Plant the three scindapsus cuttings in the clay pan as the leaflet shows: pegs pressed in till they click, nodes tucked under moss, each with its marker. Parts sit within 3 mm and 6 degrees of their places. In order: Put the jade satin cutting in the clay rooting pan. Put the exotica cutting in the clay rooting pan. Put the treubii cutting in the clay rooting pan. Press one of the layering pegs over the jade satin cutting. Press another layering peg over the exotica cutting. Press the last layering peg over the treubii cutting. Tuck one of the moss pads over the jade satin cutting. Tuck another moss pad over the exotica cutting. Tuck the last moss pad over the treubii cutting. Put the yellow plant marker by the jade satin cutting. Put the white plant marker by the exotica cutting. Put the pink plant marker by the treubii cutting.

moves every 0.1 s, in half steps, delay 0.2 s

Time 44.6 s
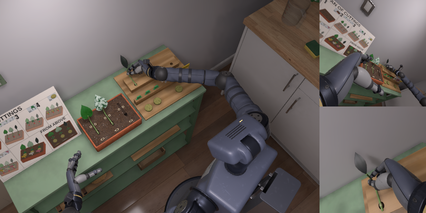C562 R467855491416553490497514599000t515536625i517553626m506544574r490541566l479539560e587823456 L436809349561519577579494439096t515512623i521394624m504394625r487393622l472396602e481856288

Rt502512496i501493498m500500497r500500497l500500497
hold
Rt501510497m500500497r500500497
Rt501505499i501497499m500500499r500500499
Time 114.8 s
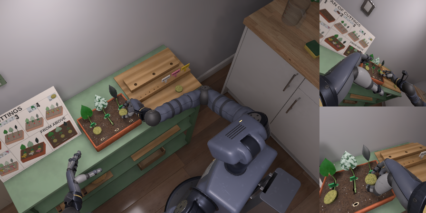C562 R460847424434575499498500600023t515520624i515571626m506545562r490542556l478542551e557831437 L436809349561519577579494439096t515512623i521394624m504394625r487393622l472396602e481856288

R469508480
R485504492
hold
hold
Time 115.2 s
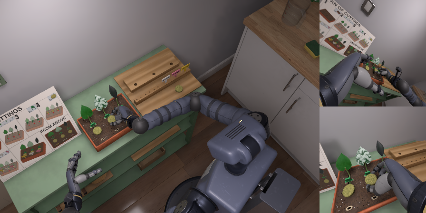C562 R450849417434575499498500600023t515520624i515571626m506545562r490542556l478542551e551831431 L436809349561519577579494439096t515512623i521394624m504394625r487393622l472396602e481856288

R502500499
hold
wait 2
R500514500
R500528500502500501500
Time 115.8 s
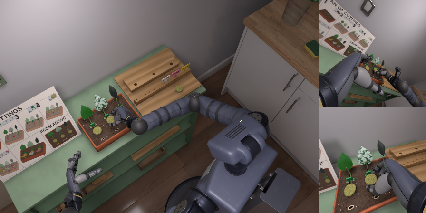C562 R449849417433575499498500600023t515520624i515571626m506545562r490542556l478542551e551831431 L436809349561519577579494439096t515512623i521394624m504394625r487393622l472396602e481856288

R502530499
R502522499
R501510502
R500504500t501509499i500491498
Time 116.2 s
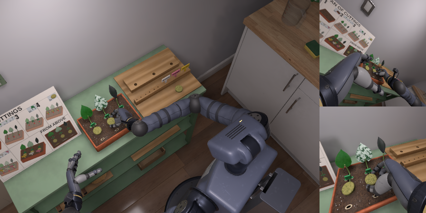C562 R450854417433574499498499600023t515520624i515571626m506545562r490542556l478542551e552834430 L436809349561519577579494439096t515512623i521394624m504394625r487393622l472396602e481856288

Rt500503500i500497500
Rt500499500i500501500
Rt500498500i501502500
Rt500497500i501503500
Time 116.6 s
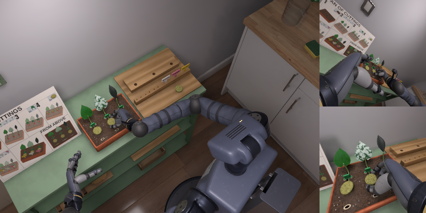C562 R450855417433574499498499600024t516519624i515571625m506545562r490542556l478542551e552834430 L436809349561519577579495439096t515512623i521394624m504394625r487393622l472396602e481856288

R500500500t499496500i500504500
Rt500493500i500509500m500499505r500500503l501498502
Rt500495500m500498507r500499504l501498506
Rm500499508r500498507l500499504
Rm500499507r500500504l500499503
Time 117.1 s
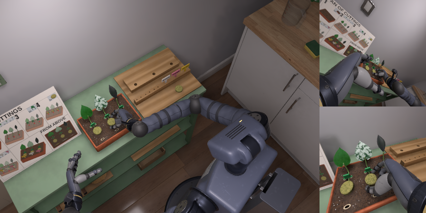C562 R450855417433574499498499600031t515515624i515577626m506545563r490542557l478541551e552834430 L436809349561519577579494439096t515512623i521394624m504394625r487393622l472396602e481856288

Rm500500505r500500503l500500502
Rr500500502
Rr500500502
Rr500500502l500500502
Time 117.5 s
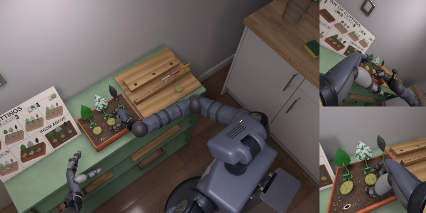C562 R450855417433574499498499600036t515511624i516582626m506543573r490541563l478539556e552834430 L436809349561519577579494439096t515512623i521394624m504394625r487393622l472396602e481856288

Rr500500502
R500498500
R502484501r500499501l501500501
R509468501
R524468511e511488522
R542476523e528492535
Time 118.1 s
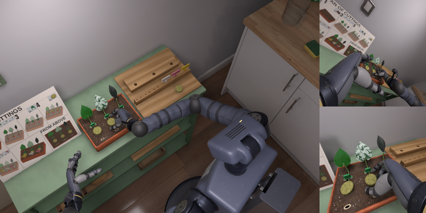C562 R450853417433574499497499600037t515511624i516582626m506544574r490541566l478539559e552833431 L436809349561519577579494439096t515512623i521394624m504394625r487393622l472396602e481856288

R564486537e549502546
R580492549e570506552
R587496553499502498500e581506553
R589498552e586504549
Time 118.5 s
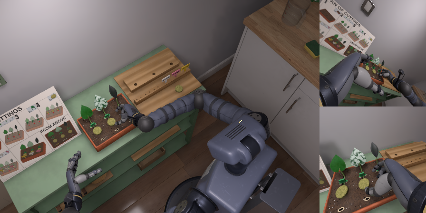C562 R461849423433574500498499600037t515511624i516582626m506544574r490540566l479539559e563833440 L436809349561518577579494439096t515512623i521394624m504394625r487393622l472396602e481856288

R589502552e592502547
R588504555e597496544
R588504555e601492536
R589504552e606486530
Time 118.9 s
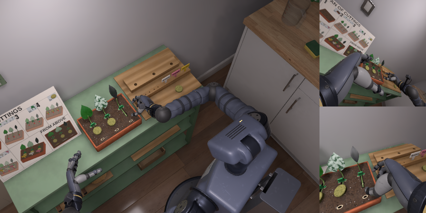C562 R480848435433575500499499600037t515511624i516582626m506544574r490540566l479539559e583833450 L436809349561518577579494439096t515512623i521394624m504394625r487393622l472396602e481857288

R589506552e608480525
R589508552498502499500e611474520
R588506555e613466514
R588508555e615456507
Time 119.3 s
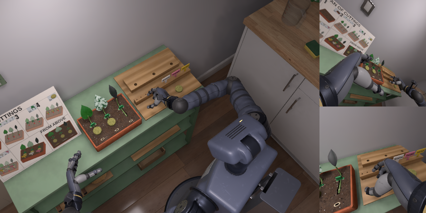C562 R498849445433575500498499600037t515511624i516582626m506544574r490540566l479539559e600830455 L436809349561519577579494439096t515512623i521394624m504394625r487393622l472396602e481856288

R589510552e615446498
R589510552
R587510553
R587514551
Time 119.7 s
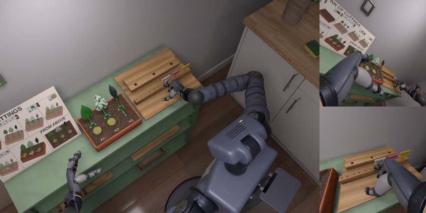C562 R517851457434575500499500600037t515511624i516582626m506544574r490540566l479539559e626821457 L436809349561519577579494439096t515512623i521394624m504394625r487393622l472396602e481856288

R579512547
R569510542
R551510530
R533508519
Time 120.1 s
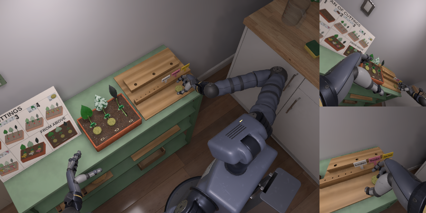C562 R536854468434575500499500600037t515511624i516582626m506544574r490540566l479539559e647805452 L436809349561519577579495439096t515512623i521394624m504394625r487393622l472396602e481856288

R516504510
R506500505500502500500
hold
hold
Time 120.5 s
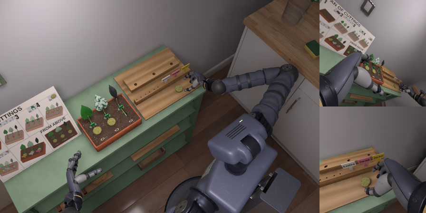C562 R544855472434575500499500600037t515511624i516582626m506544574r490540566l479539559e653797449 L436809349561519577579494439096t515512623i521394624m504394625r487393622l472396602e481856288

hold
R489514499
R479528500
R475538501
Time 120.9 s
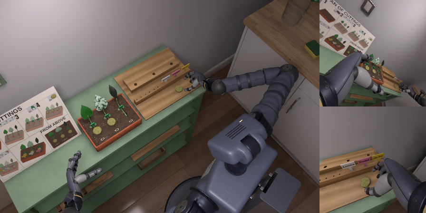C562 R544855473434575500500500600037t515511624i516582626m506544574r490540566l479539559e653797449 L436809349561519577579494439096t515512623i521394624m504394625r487393622l472396602e481856288

R475538501
R477532499
R481522500
R487512500
